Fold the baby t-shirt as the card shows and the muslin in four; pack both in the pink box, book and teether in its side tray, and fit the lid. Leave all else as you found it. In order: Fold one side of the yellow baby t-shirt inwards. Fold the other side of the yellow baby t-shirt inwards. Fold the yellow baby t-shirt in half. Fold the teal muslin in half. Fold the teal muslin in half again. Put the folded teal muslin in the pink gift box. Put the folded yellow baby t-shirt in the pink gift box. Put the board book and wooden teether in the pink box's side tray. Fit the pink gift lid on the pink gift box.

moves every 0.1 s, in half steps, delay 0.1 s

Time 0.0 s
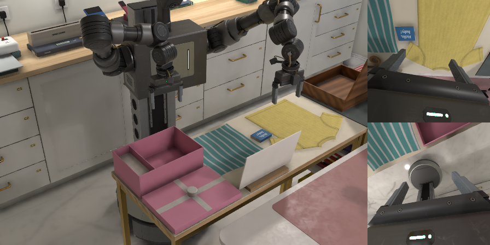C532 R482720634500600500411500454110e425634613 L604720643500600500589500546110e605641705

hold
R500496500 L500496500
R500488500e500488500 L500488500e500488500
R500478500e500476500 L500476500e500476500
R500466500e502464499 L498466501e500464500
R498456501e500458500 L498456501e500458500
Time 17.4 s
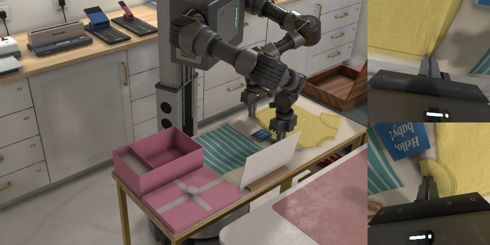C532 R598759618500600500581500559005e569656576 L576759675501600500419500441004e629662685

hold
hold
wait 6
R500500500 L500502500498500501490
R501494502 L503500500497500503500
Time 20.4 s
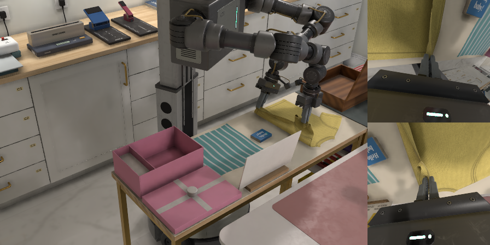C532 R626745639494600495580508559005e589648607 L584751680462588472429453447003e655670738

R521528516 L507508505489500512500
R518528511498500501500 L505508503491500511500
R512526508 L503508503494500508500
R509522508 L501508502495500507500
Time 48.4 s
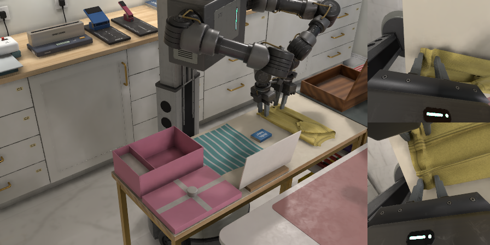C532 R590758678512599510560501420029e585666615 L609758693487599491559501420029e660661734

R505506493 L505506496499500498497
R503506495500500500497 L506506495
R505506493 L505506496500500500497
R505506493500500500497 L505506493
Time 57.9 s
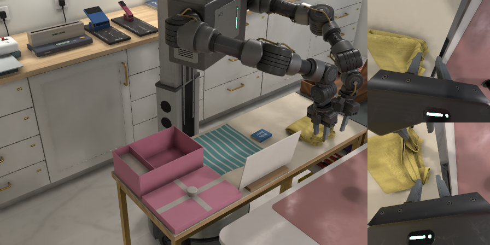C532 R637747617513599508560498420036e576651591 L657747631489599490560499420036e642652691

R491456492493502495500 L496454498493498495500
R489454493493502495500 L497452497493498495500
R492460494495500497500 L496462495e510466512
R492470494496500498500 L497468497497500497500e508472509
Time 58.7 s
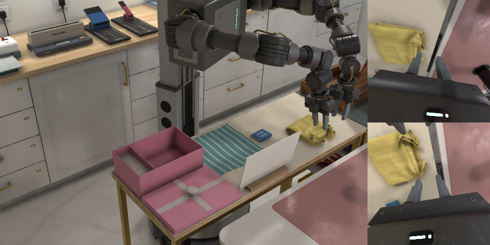C532 R634735614518598501558490419036e573641586 L656734631493598483560490421036e648642699

hold
R499500508500500500497 L494500508498500501500
R497500518 L489500518
R496502530502500499497 L484500530498500504500
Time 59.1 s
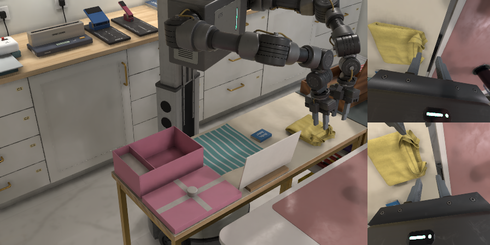C532 R634734615518598501558490419033e573641587 L656735631493598483560490421036e648642699

R496502535503500500500 L480500538498500507500
R495504541506500500497e509498513 L474504546496500511500
R494506545e510502515 L469506547496502511500
R495508546504498499497e509506513 L469508547496502511500
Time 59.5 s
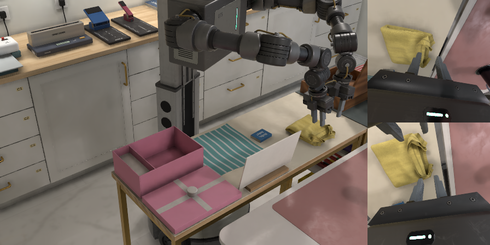C532 R634735621518598503558492419027e574642589 L652735638489598481560491421036e653642708

R495510546506498500500 L471510543496502511500
R498510541506500500497 L473512539496500514500
R498512538504500502500 L475514535498500513500
R499516535504498502497 L478516529496502511500
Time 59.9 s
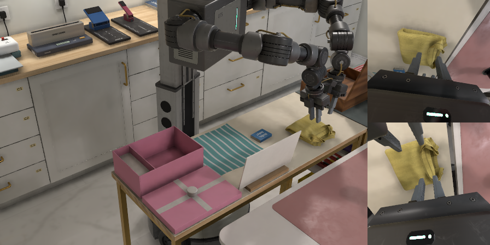C532 R633737630518598506558494419021e576643591 L646737647481596478560494421036e658645719

R500518534504498502500 L480518525496502511500
R500526531504500502497 L481526521498502510500
R502534530504500502500 L480538520501502507500
R502540524504500502497 L483548514501502504500
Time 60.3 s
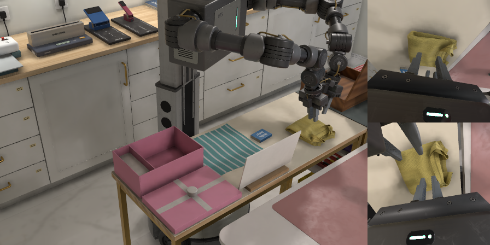C532 R633741637517598509559497419015e578647595 L642741652474594477560497420036e659649725

R500542516 L487552509500500506500
R501540507501500502497 L490548503
R500534503 L493540501500500503500
R500524500500500500497 L499528498
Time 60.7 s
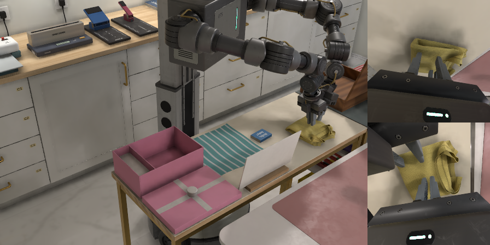C532 R633749641516598511559500419008e580654598 L639751655470593477560499420036e659657726

R498518501 L500520500e498506489
R500510500 L500510500e499500490
hold
hold
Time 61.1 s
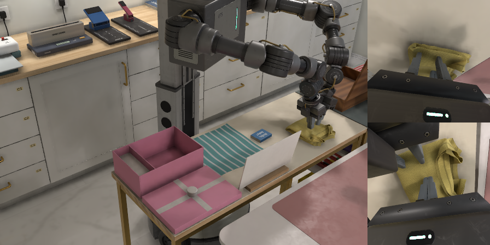C532 R633753641515598511559500419000e580657599 L639755654470593477559500419036e658659724

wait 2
L500502500
L499502498
L499504498
hold
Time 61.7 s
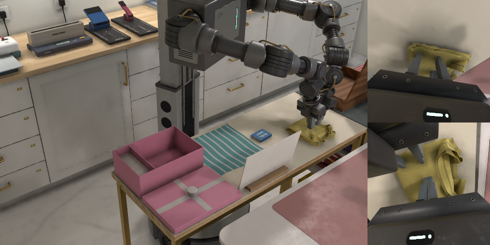C532 R633753641516598511559500419000e580657599 L639755654470593477559500420036e658659724

hold
hold
L497502500
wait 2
L500502500
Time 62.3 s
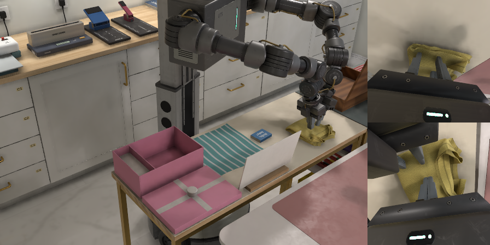C532 R633753641516598511559500419000e580657599 L639756654470593477559499420036e658659724

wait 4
R502504499
R502508499
R500512500500498500500 L499502498
R500512500
hold
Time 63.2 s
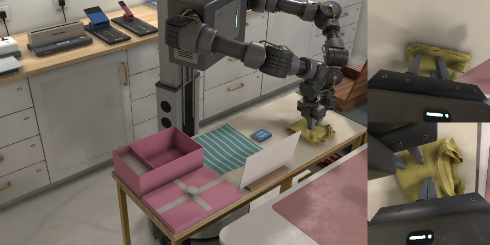C532 R634754641516598511559500420000e580658600 L639756654470593477559499420036e658660724

L500502500
hold
hold
L499504498
hold
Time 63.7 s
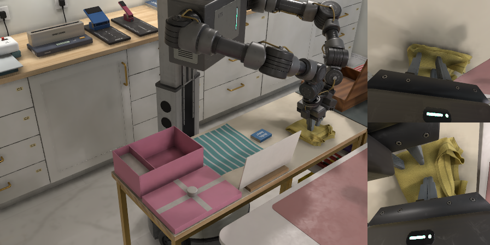C532 R634755641515598511560500420000e580659600 L639756654470593477559500420036e658660724

R500500497 L500502500
R503500495
R507500489
R511500485
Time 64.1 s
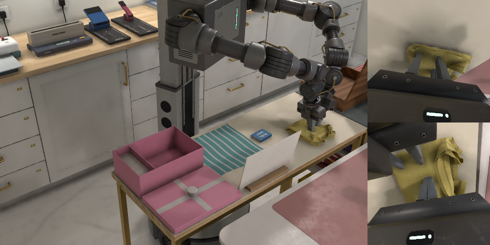C532 R634755640515598511560500420000e580658600 L639756654470593477559499420036e658660724

R514500483
R514500483
R514500480
R514500480
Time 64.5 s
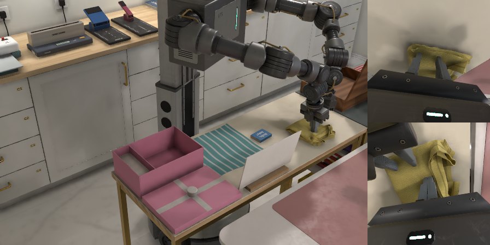C532 R636755637515598511560500420000e580658600 L639756654470593477559500420036e658660724

R514500480
R516500481
R517500480
R517500480503502500500e505494506
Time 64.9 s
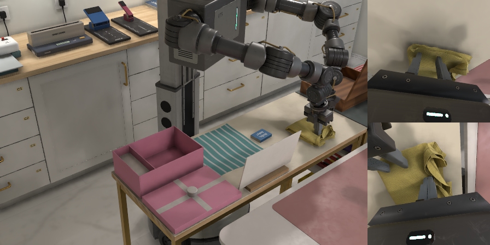C532 R640755633515598511560500420000e580659600 L639756654470593477559500420036e658660724

R516500481e504496505
R513500484500500500500
R510502487 L497502500
R508500488
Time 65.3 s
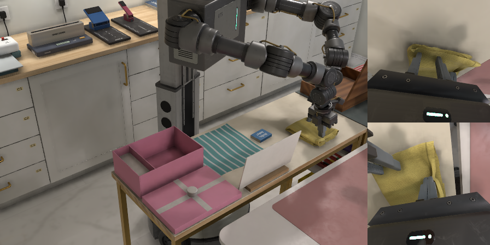C532 R642755629515598512559500420000e581658601 L639756654470593477559500420036e658660724

R505500493
R502500496
hold
hold
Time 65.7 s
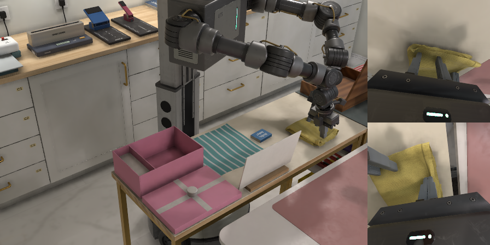C532 R643755628515598512560500420000e581658602 L639756654470593477559499420036e658660724

hold
R500488500500500500530 L501492502500500500497
R497476500 L503482503
R496462498 L504470505
R492456497 L504462505503500500497
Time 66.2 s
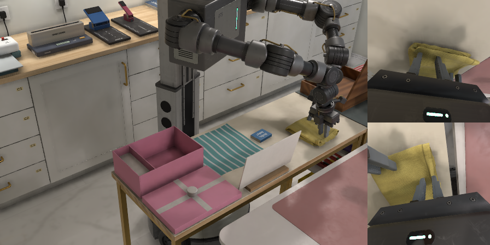C532 R643753627515598512559500420024e581657601 L639754654470593477559500420033e658659724

R490454495498498501500 L503456503
R484458493497496503500 L498458504503498500500
R469460492495490504500 L489460509503494497500
R452460491494486505500 L479464515507490496500
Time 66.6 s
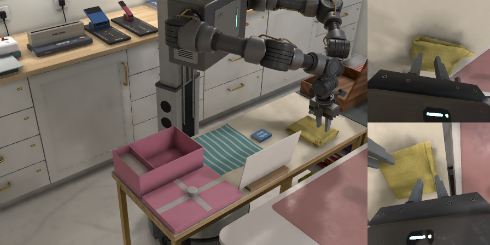C532 R640744626514598511561500421030e579650597 L639746655470593478560501420030e659654726

R433460489494484505500e476454457 L461466523509488495500
R418462491494484505500e471452454 L447468527510486494500
R407468490494484505500 L434472533510484494500
R403474491494484508500 L426476537510484497500e502482499
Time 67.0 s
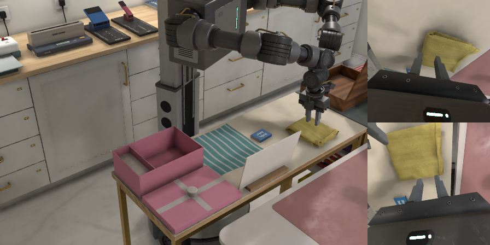C532 R627736625510599507569498428030e575641589 L631739660476595482567503426030e660648728

R401478492494484508500 L425478538510486497500
R403486494494484508500 L422484538509486495500
R407492496494484505500 L424488534510486494500
R412498496494484505500 L425494530510486494500
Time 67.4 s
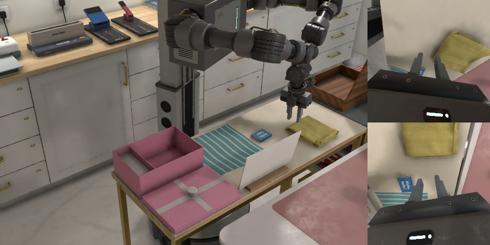C532 R607732623505600504577498436030e568636581 L616735668482597485575504434030e660645726

R416500498492484507500e487486488 L430498526509484495500
R418502499492484507500e491488492 L433502523509484495500
R418504502494486505500e492492494 L434502522509484495500
R415506502494486505500 L432504519509482492500
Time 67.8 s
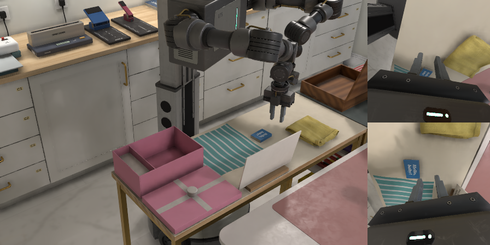C532 R590732623502600499584498445030e564634577 L602735673487599490582505443030e657645716

R415508502494484505500 L429506516509482492500
R416512503494484505500 L429508516508482493500e448498405
R416514506494484505500 L431510515508484493500
R420516508494486505500 L434510515508484493500
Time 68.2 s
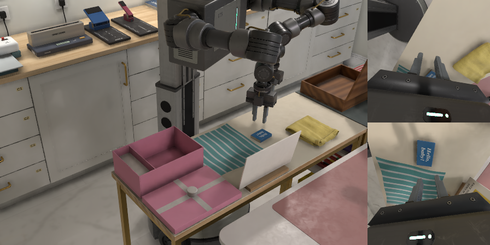C532 R573734624499600495589498455030e564634576 L588736677493600494588503454030e648645699

R426518508494486505500 L437512512506486495500e426492411
R434520506494488505500 L444514508506486495500e427484421
R444518506495490504500e525520529 L453514506506488495500e434490435
R451518510497490503500e537488550 L459512504505490496500e444502447
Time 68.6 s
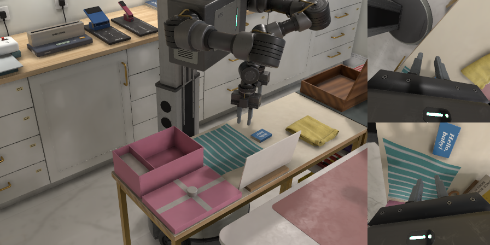C532 R559738626497600491593500463030e567639579 L576739679498600498593501463030e633643681

R457518518500490506500e560430604 L467510505503492497500
R470512508497494503500e568390644 L475508505502494499500
R489502496e542412614 L487504506
R499498493e513458552
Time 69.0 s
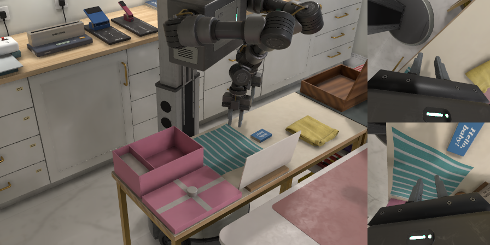C532 R551741627496599489595500468030e578628598 L570741680500600500595500468030e624644673

Re500488506
hold
hold
hold
